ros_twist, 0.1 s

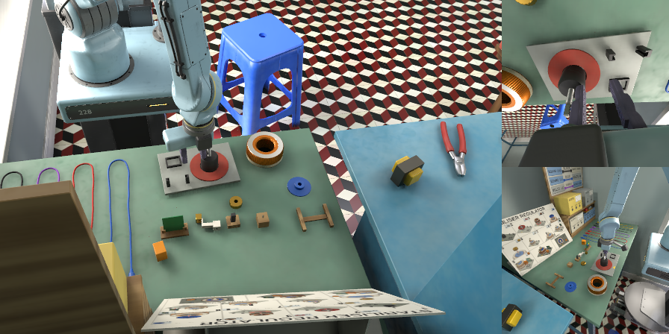R 379 218 65, 1 0 -100, 18 -98 0, 33. Base. Camera 1067 154 875, -61 16 -78, 20 98 5

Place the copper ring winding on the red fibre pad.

twist: {linear: {x: 0.000, y: 0.000, z: 0.120}, angular: {x: 0.00, y: 0.00, z: 0.00}}
gripper: {position: 0.033}
cmd_vel: {linear: {x: 0.000, y: 0.000}, angular: {z: 0.00}}
